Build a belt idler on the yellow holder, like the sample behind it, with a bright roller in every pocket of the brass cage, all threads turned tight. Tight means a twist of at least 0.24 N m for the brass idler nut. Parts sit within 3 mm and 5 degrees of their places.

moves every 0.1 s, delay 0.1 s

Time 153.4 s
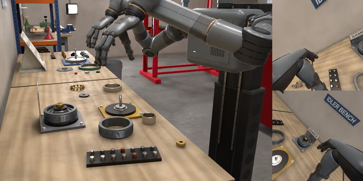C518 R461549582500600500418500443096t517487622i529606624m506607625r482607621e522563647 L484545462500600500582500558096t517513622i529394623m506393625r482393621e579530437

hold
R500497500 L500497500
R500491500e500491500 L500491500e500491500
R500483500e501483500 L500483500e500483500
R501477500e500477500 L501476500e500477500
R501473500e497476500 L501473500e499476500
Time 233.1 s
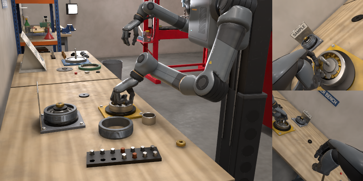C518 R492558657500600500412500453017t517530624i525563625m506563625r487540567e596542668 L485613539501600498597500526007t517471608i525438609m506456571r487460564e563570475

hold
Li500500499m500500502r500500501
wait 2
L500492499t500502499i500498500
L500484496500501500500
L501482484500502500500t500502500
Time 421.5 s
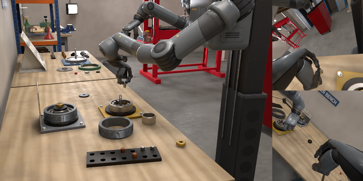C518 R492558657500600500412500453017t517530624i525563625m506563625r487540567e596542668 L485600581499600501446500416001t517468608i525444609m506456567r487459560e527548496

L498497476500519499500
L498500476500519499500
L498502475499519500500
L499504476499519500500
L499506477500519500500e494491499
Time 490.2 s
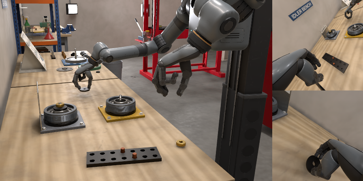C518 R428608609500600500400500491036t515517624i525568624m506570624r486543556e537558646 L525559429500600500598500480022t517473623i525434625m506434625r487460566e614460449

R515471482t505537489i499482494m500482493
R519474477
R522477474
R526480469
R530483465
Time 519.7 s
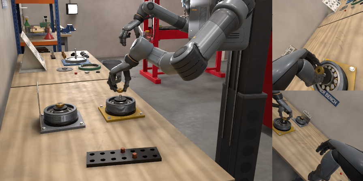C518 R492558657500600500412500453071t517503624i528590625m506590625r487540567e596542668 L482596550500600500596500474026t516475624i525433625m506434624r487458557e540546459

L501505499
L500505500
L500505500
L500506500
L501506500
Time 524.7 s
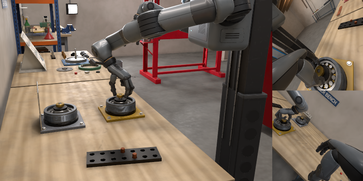C518 R492558657500600500412500453071t517503624i528590625m506590625r487540567e596542668 L482602549500600500404500528040t517482624i526425625m506425624r487460566e513521500

L500500500501448500500
L500499499501448500500e508500452
L500500500501448500500
L500500500501449500500
L501500500501449500500e516494455
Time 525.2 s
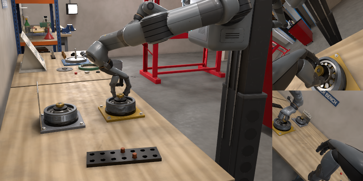C518 R492558657500600500412500453071t517503624i528590625m506590625r487540567e596542668 L481602549499600499423499437040t517482624i526425625m506425624r487460566e517522478

L501500499501449500500
L501499500501462500500e511485472
L502499501501482500500
hold
hold
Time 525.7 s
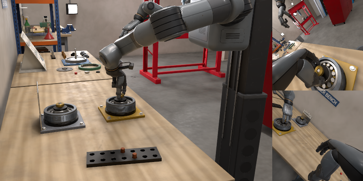C518 R492558657500600500412500453071t517503624i528590625m506590625r487540567e596542668 L482602549500600499483499401040t517482624i526425625m506425624r487460566e523517462

hold
L499501500
L498502500
hold
hold
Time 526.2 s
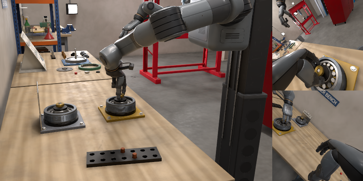C518 R492558657500600500412500453071t517503624i528590625m506590625r487540567e596542668 L481603549500600500484500401040t517482624i526425625m506425624r487460566e523518462

hold
hold
Lt500496500i500503500m500502501
Lt500494500i499506500m500504501
Lt500494500m500505500
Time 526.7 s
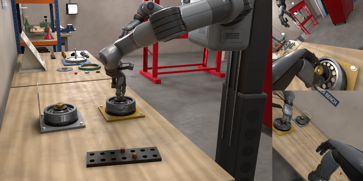C518 R492558657500600500412500453071t517503624i528590625m506590625r487540567e596542668 L481603549500600500484500401037t517480624i526427625m506426625r487460566e523518462

Lt500494500i499506500m500506500
Lt500500499i499506500m500506500
Li500501500m500506500
Lm500506499
Lm500506499
Lt501493499i499507499m500503499
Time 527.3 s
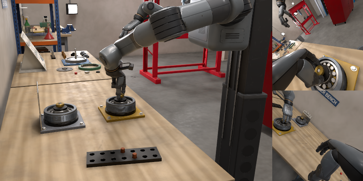C518 R492558657500600500412500453071t517503624i528590625m506590625r487540567e596542668 L481603550500600500484500401029t516479623i525431625m506435625r487460566e523518462

Lt501487498i499509498m500505498r500500497
L500500499500503500500m500504498
L500500499500521500500t501486498m500505498r500500497
L500500499500541500500i499508498r500500497
L500500500500550500500t501487497i499510497m500507497r500500497e485510540
L500500500500552500500t502486496i499511497r500500497
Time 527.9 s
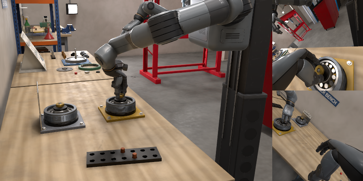C518 R492558657500600500412500453071t517503624i528590625m506590625r487540567e596542668 L481603549500600500456500410026t516476624i525432625m506435625r487460563e520521468

L500499499500551500500t502484496i499512497m500509496r500500497
L500499499500551500500t502483496e489499548
L500499499499551501500r500499498
L500499498499552501500
L500499498499552500500e498495536
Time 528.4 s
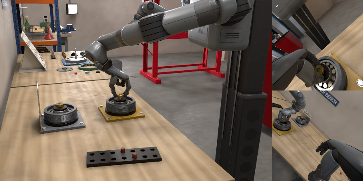C518 R492558657500600500412500453071t517503624i528590625m506590625r487540567e596542668 L482603550500600501403501474025t517476623i525432625m506436625r487460559e514523492

L500498498499551500500t501487497i499509497m500506497r500499499
L499498498500552501500t500496499i500503499m500502499r500500499e498490518
L499498498500548501500t500501500i500499500m500499500r500501500
L500498498500530500500i500499500m500499500r500501501
L500499499500511500500t501502500i500498500m500499500
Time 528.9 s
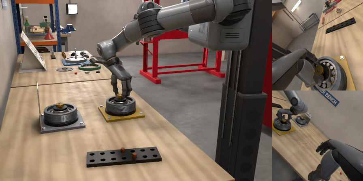C518 R492558657500600500412500453071t517503624i528590625m506590625r487540567e596542668 L482602549500600500429500571028t516477623i526431625m506434625r487459557e513520505

Lt501502500i500498500m500498500
Lt501505500i501494500m500493500r500500502
Lt500505500m500490499r500500505
Lt500502500m500493499r500501506
L501500500500498500500m500498500r500500505
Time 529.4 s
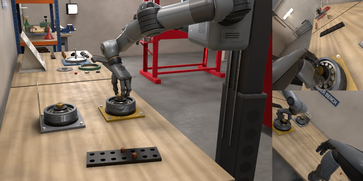C518 R492558657500600500412500453071t517503624i528590625m506590625r487540567e596542668 L482602549500600500436500577039t517482623i526426625m506427625r487460560e513519505

L500500500500481500500t500499500r500500504
L499500500500461500500t500499500e501506496
L499501500500450500500
L499501500500449500500
L500500500501448500500e501505469
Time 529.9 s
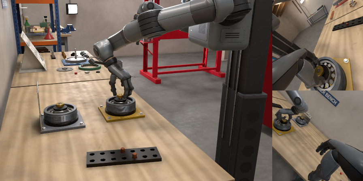C518 R492558657500600500412500453071t517503624i528590625m506590625r487540567e596542668 L482602549500600500408500540041t517482623i526425625m506425625r487460566e513521502

L500500500501448500500
L500500500501448499500e505501457
L500500500501449499500t500498500i500504500m500503500
L500500500500448500500t500495500i499506500m500505500
L500500500501448500500i499506500m500505500e516497450
